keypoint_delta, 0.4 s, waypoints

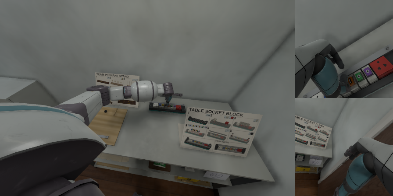R 465 142 -285, 0 100 0, 56 0 83, 119, tips 21 -14 152, 30 130 154, 6 130 154. L 187 670 627, 3 100 -9, -17 -9 -98, 9, tips 25 -37 134, 27 -78 135, 8 -55 83. Base. Head 34 44. Camera 730, 0 70 72, 100 0 0

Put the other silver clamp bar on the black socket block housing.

R500500500t500500500i500500500m500500500 L500459501498499493501500507t499504499i500494500m500500510
